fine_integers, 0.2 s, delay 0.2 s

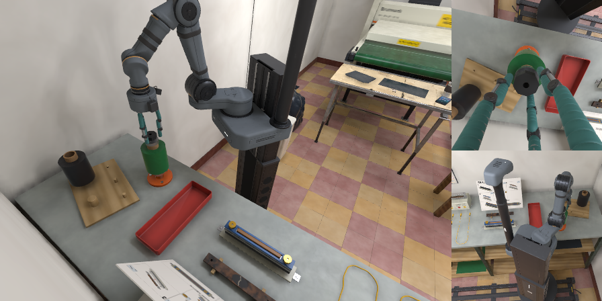R 446 -16 262, 1 -1 -100, -100 9 -1, 58. Base. Camera 496 793 847, -33 -68 -66, -91 42 3
44646,-1617,26178,-21151,23226,-149,5832,0,0,0

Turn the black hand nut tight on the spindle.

44648,-1609,26150,-27500,15059,-44,5835,-13,19,0
